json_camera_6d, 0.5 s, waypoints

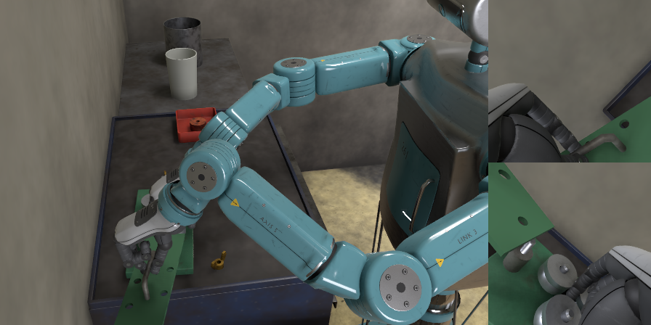R -143 124 947, -1 82 57, -100 4 -7, 35, tips 15 12 124, 15 81 125, 6 43 72. L -151 164 736, -1 82 57, 100 -4 7, 0, tips 15 -37 124, 17 -52 125, 6 -45 63. Base. Camera 688, 1 -82 -57
{"right": {"position": [-0.143, 0.124, 0.947], "rotation": [0.081, 0.573, -0.816, -0.997, 0.040, -0.071], "gripper": 0.035, "thumb": [0.015, 0.012, 0.124], "index": [0.015, 0.081, 0.125], "middle": [0.006, 0.043, 0.072]}, "left": {"position": [-0.151, 0.164, 0.736], "rotation": [-0.084, -0.567, 0.819, 0.996, -0.042, 0.073], "gripper": 0.000, "thumb": [0.015, -0.037, 0.124], "index": [0.017, -0.052, 0.125], "middle": [0.006, -0.045, 0.063]}, "base": [0.000, 0.000, 0.000]}

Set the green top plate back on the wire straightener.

{"right": {"position": [-0.139, 0.119, 0.943], "rotation": [0.085, 0.572, -0.816, -0.996, 0.043, -0.074], "gripper": 0.038, "thumb": [0.015, 0.012, 0.124], "index": [0.015, 0.086, 0.125], "middle": [0.006, 0.043, 0.074]}, "left": {"position": [-0.151, 0.162, 0.734], "rotation": [-0.084, -0.567, 0.819, 0.996, -0.042, 0.073], "gripper": 0.000, "thumb": [0.017, -0.050, 0.119], "index": [0.019, -0.040, 0.120], "middle": [0.006, -0.045, 0.063]}, "base": [0.000, 0.000, 0.000]}
